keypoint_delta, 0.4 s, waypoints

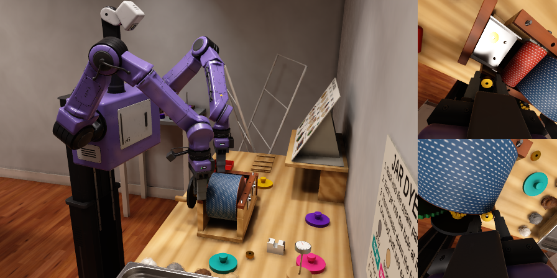R -30 547 1079, 0 100 0, 29 0 -96, 31. L 43 548 1295, 0 100 0, 8 0 -100, 32. Base. Camera 695, 0 32 95, 100 0 0

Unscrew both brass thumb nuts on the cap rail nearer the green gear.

R497468484508501502493501498 L509468513487500499511500498 B500500500
